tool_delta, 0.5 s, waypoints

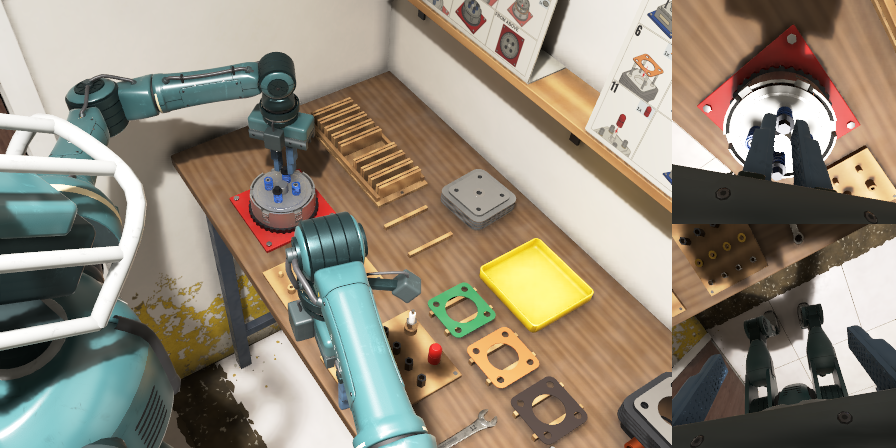R -9 759 454, 0 100 0, 32 0 -95, 110. L -101 950 982, 1 100 0, 94 -1 -33, 16. Base. Camera 1047, 0 75 66, 100 0 0

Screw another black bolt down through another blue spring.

R500500500 L473518478500500456506 B500500500
